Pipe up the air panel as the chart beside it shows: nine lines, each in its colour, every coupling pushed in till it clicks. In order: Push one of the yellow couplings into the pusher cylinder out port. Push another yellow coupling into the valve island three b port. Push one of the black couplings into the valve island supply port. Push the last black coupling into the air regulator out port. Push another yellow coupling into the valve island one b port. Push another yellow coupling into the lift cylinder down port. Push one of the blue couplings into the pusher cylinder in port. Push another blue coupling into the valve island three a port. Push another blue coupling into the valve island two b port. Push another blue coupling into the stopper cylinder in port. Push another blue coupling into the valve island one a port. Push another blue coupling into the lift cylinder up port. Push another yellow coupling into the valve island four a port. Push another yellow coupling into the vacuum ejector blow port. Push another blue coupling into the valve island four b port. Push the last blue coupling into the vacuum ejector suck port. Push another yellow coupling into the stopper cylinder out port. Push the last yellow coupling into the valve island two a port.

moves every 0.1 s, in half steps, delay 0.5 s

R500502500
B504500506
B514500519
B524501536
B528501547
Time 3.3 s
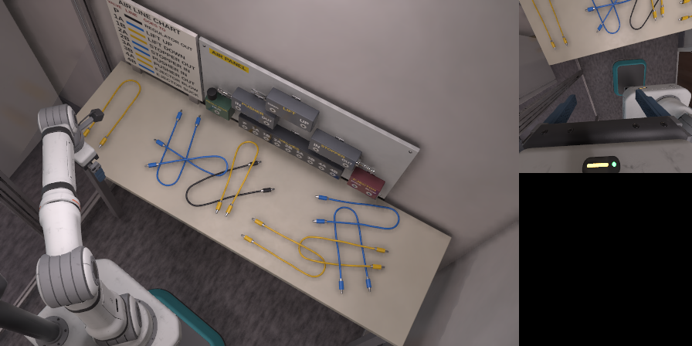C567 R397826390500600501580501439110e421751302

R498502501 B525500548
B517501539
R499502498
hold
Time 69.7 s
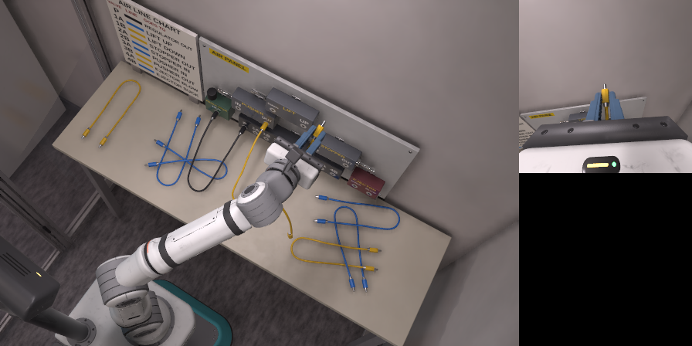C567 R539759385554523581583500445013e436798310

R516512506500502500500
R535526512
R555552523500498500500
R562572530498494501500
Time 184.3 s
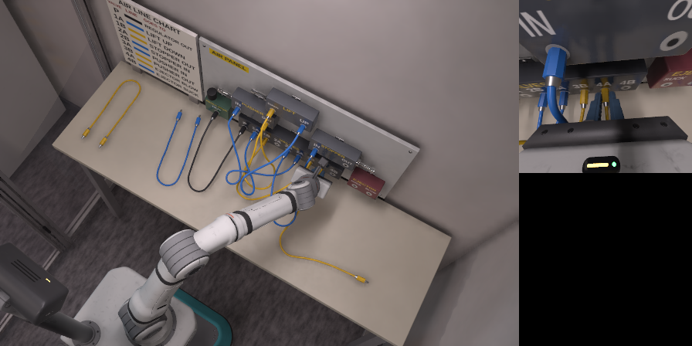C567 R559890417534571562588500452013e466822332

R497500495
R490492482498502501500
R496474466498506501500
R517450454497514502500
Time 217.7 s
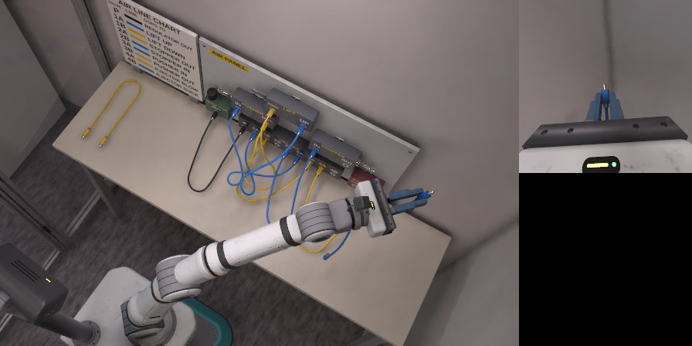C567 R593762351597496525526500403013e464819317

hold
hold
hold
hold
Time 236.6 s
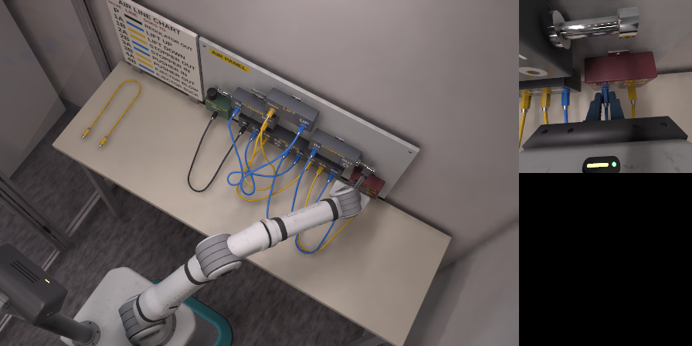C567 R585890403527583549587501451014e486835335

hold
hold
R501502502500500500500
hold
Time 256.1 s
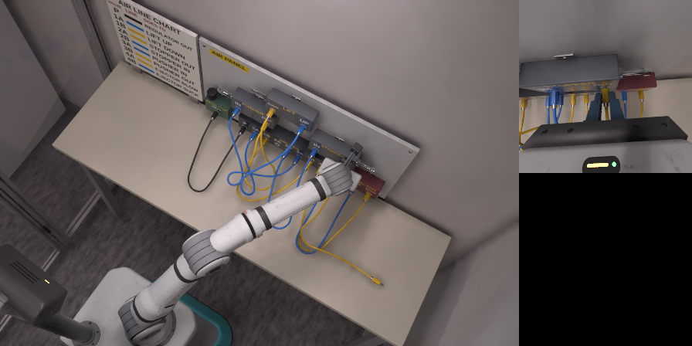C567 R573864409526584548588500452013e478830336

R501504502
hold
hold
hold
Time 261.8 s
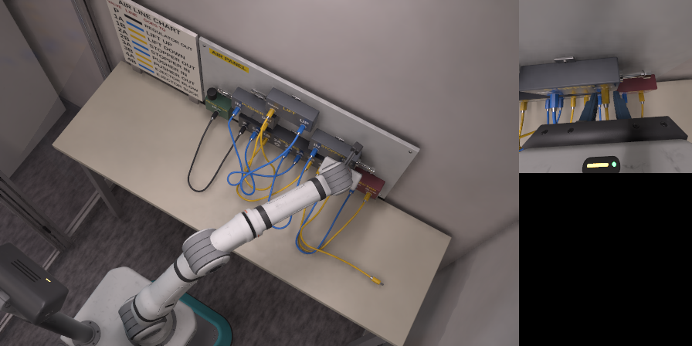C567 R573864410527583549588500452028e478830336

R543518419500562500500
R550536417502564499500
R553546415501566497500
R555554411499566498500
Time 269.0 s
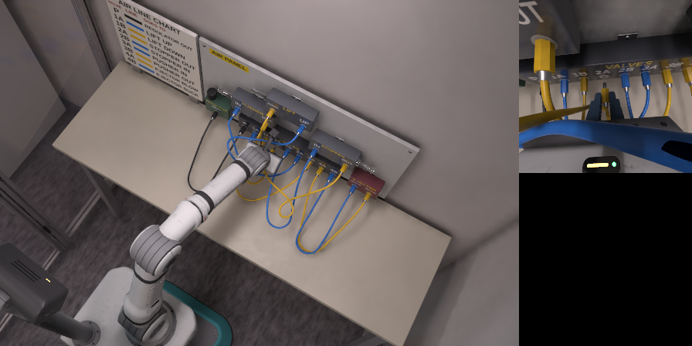C567 R521890432528582550587500451013e449817333

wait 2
R502502503500498500500
R505502507
R505502511502500499500
R505502511
R505502511500500500500
R507502510
R507502510
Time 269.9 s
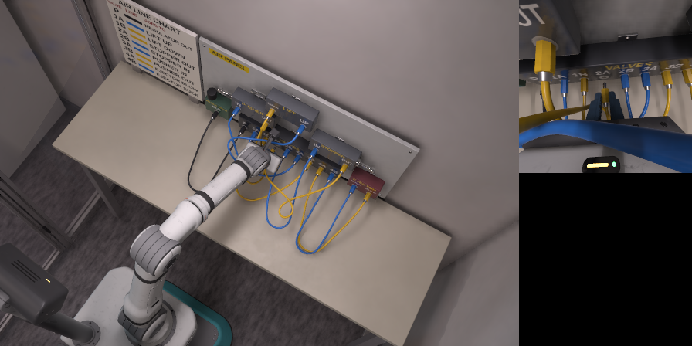C567 R521889432528582550587500452013e449818333

R506502513
R507504514
R509504516
R510504518
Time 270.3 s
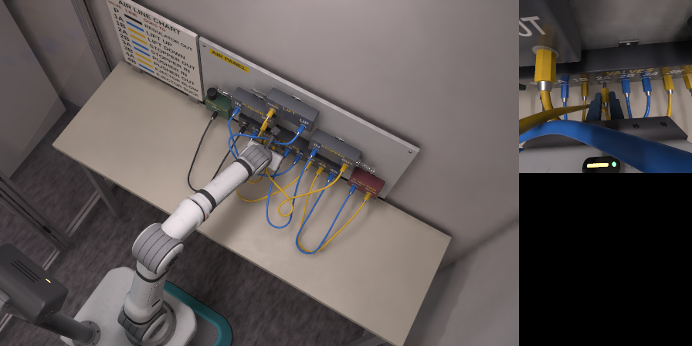C567 R522889434528581551588500452013e450818334

R510504518
R510504522
R510504522
hold
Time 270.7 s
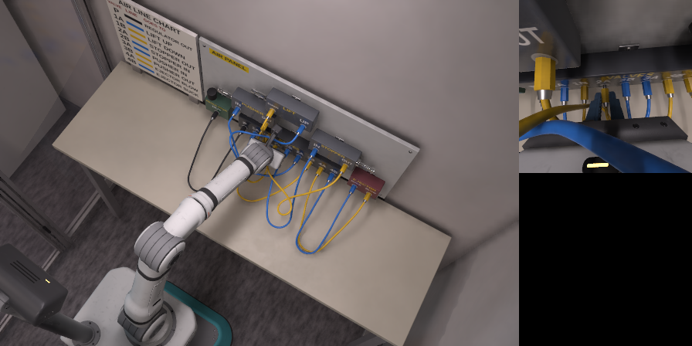C567 R523889435528581551588500452013e451819336

R502506506500502500500
hold
R502504506
hold
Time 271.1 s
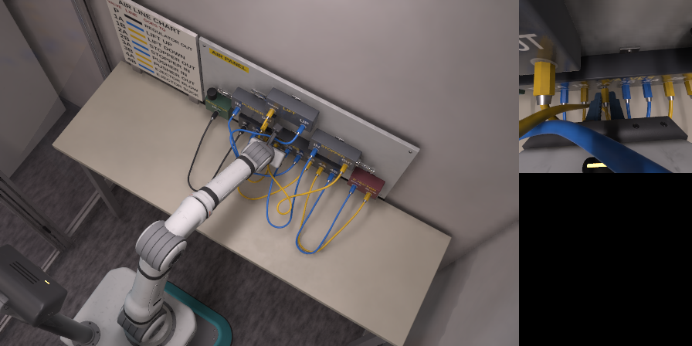C567 R524889436528582551588500453013e452819337

hold
hold
hold
R501504502500500500500
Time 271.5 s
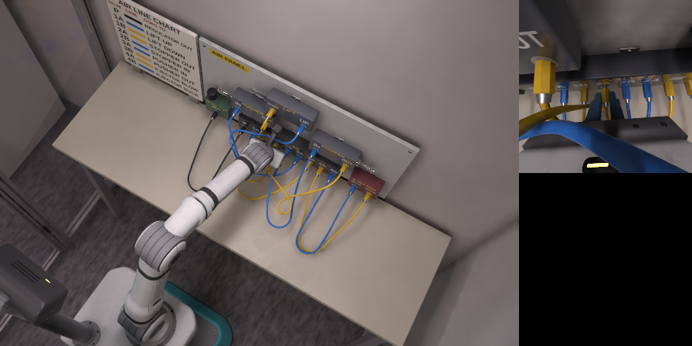C567 R524889436528581552588499452013e452819336

hold
hold
hold
R501502502500500500500
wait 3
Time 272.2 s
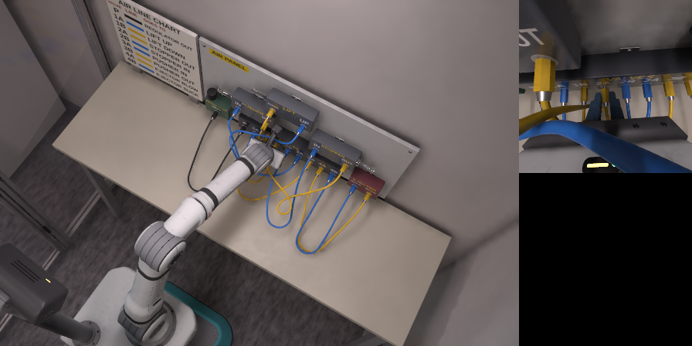C567 R524889436528581552588500453013e451819336

R501502502500500500510
R501502502500500500508
hold
R500504500
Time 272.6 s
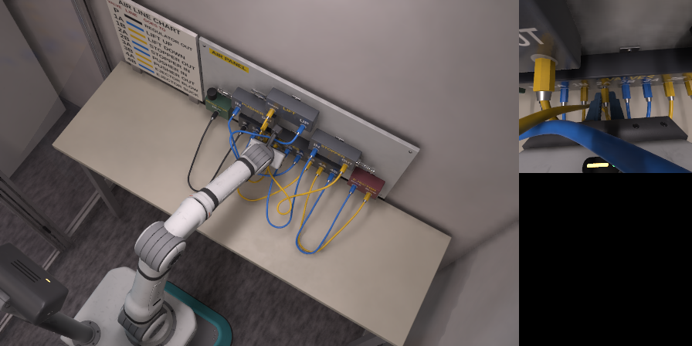C567 R524889436528580552588500453013e451819335

R501506502498502501500
R502504503497504502500
R502504503495506503500
hold
R501504504
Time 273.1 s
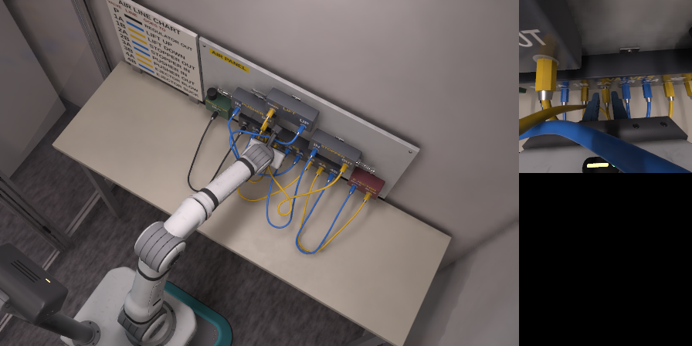C567 R524889436528580553589500454021e451819335

hold
hold
hold
R502504503497504502479
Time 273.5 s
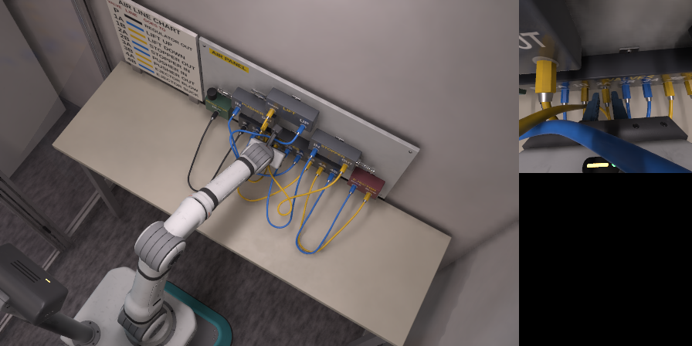C567 R524889436528581552588500452021e451819336

hold
hold
hold
R502504503
hold
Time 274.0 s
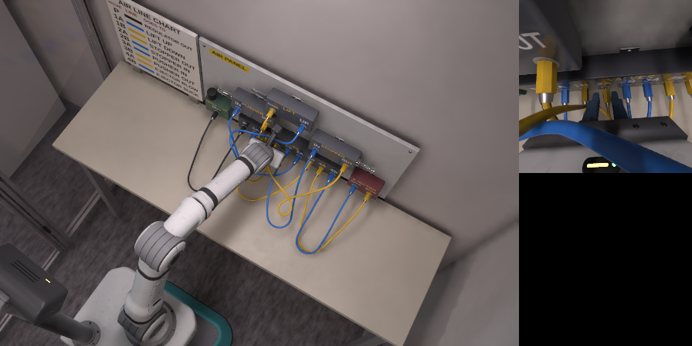C567 R523889436528581552588500452021e451819336

hold
R505504507
R507504510
R509504516
R511504519
R513506523
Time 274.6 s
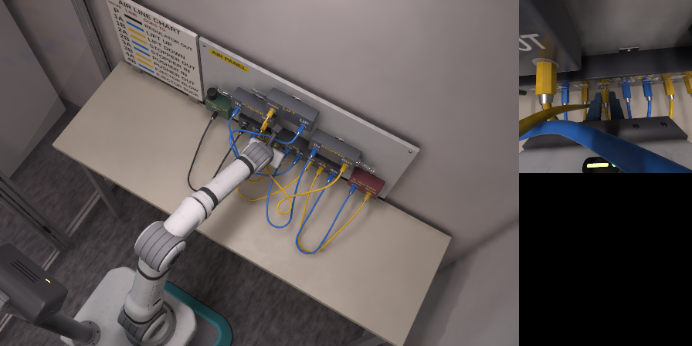C567 R523889436528581552587501451013e451819336

R515506526
R513506525
hold
R510504518
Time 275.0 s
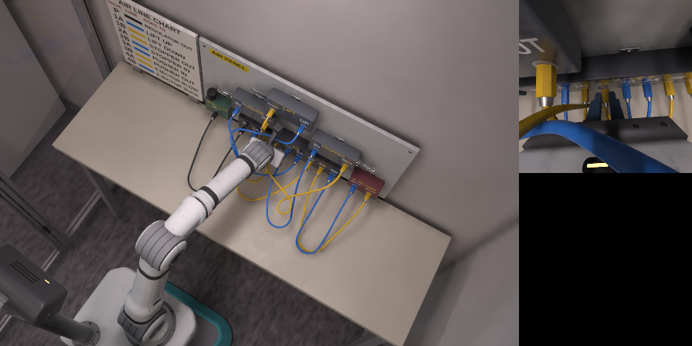C567 R524889436527582550587501451013e452819337

R507504514
R505504511
R504504509
hold
hold
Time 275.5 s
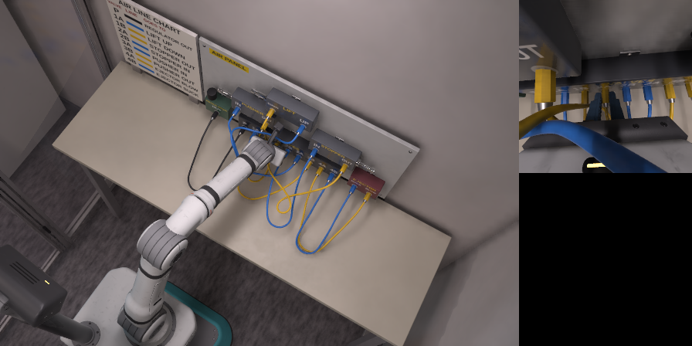C567 R524889437528582551588500452013e453820338

R501504502500500500500
hold
hold
hold
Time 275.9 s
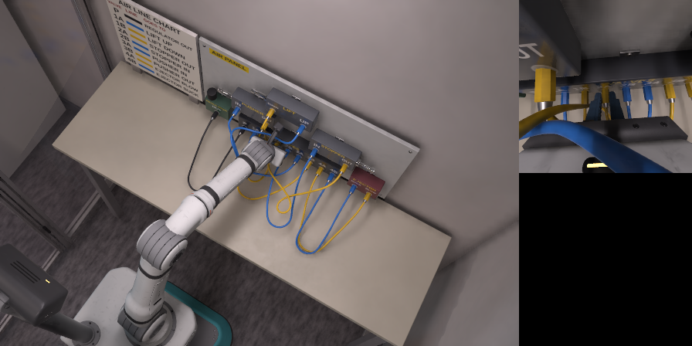C567 R524889437528581551588500452013e452820337

R500502500500500500500
hold
hold
hold
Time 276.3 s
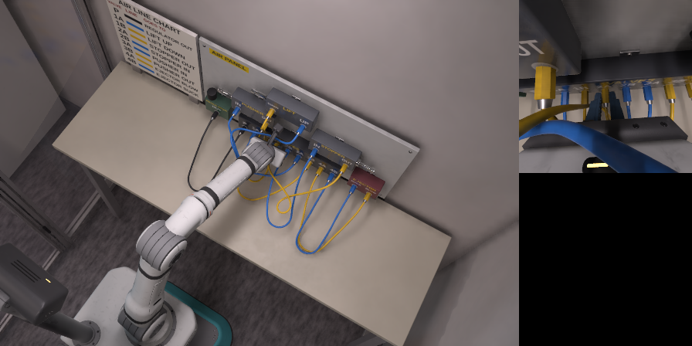C567 R524889437528580553588501453013e452819336

R500502500500500500500
hold
hold
hold
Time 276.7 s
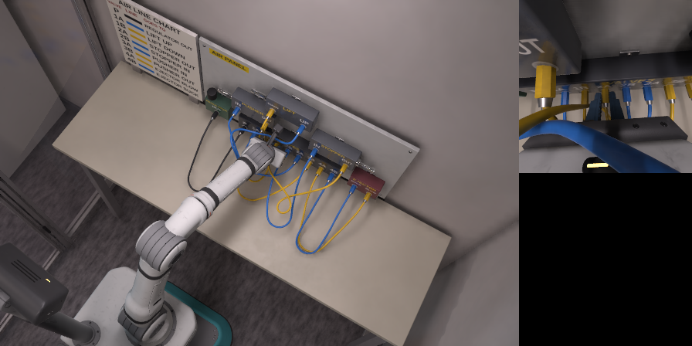C567 R524889437528580554588501453013e452819336

R500502500498500501515
hold
hold
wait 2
R499500496494504502500
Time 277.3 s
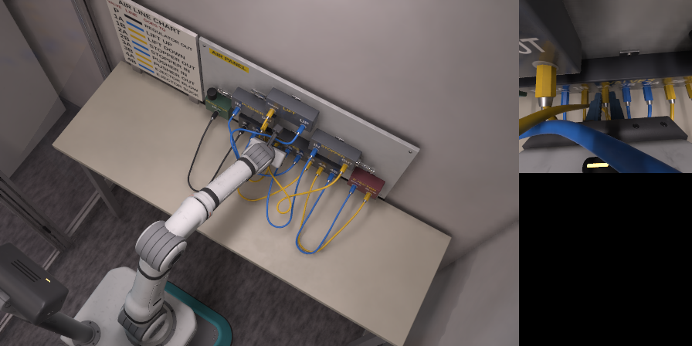C567 R524889437528579554588501453013e452819336

R495488486492506503500
R498476465494508502500
R504466436497510502500
R517462413498512501500
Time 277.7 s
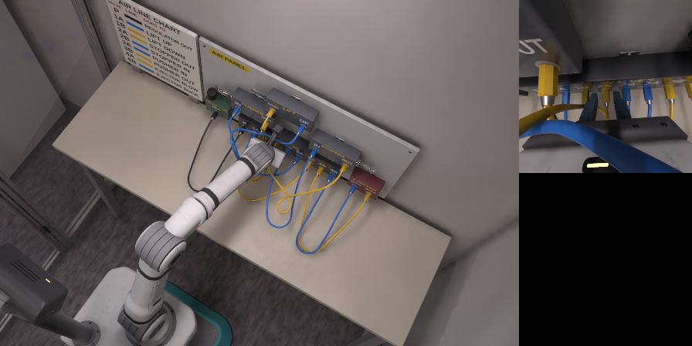C567 R524888437528579554589501453028e452819336

R531462401498514501500
R534454401498514501500
R527438406498512501500
R505424416
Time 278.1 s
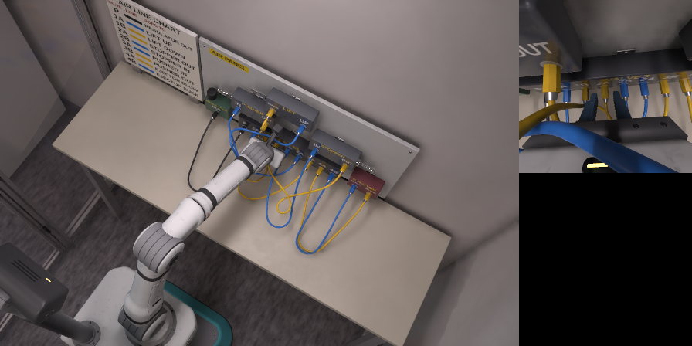C567 R523886433529581551587500450028e450818333

R480414429500502500500
R458408446500500500500
R443406464500496500500
R434406482498494501500
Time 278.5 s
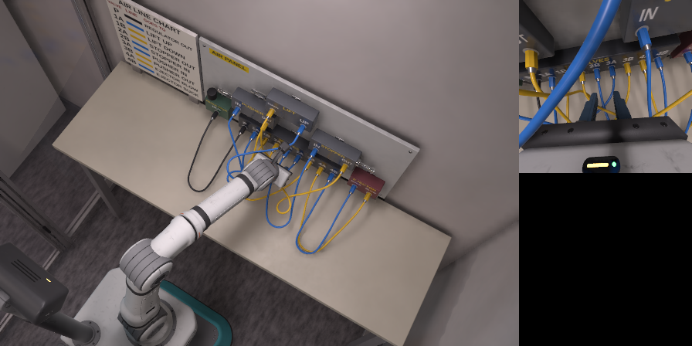C567 R529876414533582548582501442028e444814322

R428408494498492501500
R431414502498490501500
R436420506498488501500
R449436506498490501500
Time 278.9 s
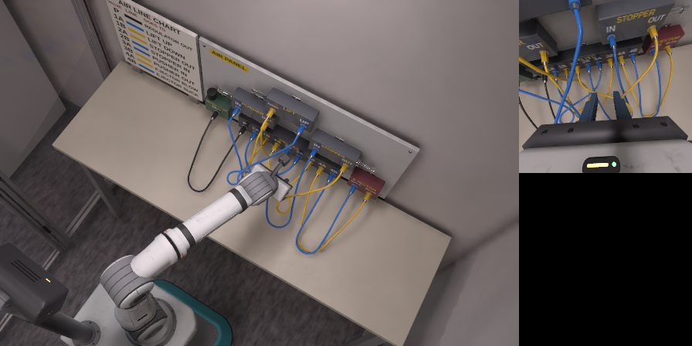C567 R525858398534581547580501440028e434812312

R462452505498492501500
R478472503
hold
R498502501
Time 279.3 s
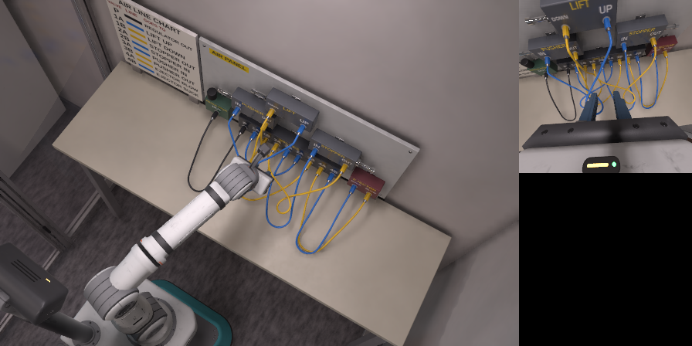C567 R510838396531582548583501445028e427812306

hold
hold
hold
hold
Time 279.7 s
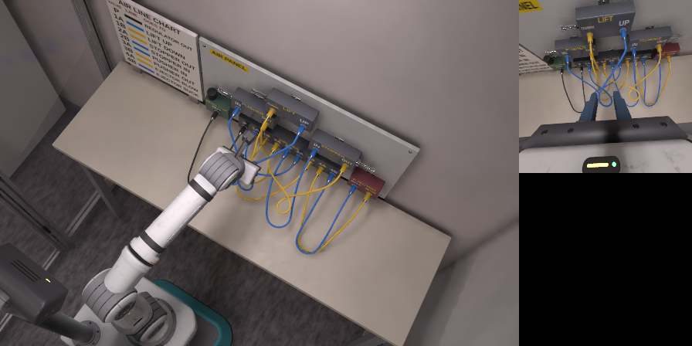C567 R502827397528582549586500450028e427812305

hold
hold
hold
hold
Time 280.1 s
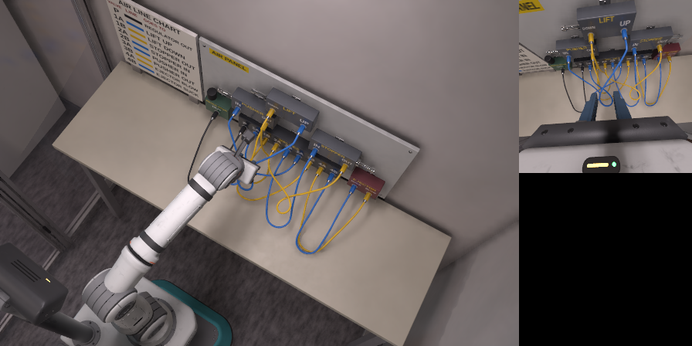C567 R502827397528583549586501450028e427812305

hold
hold
hold
hold
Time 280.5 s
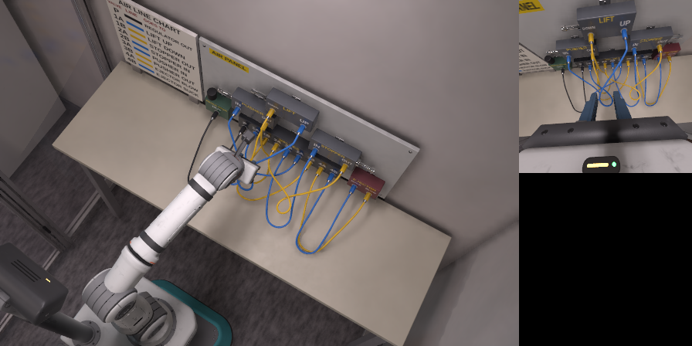C567 R502827397528582549586501450028e427812305

done
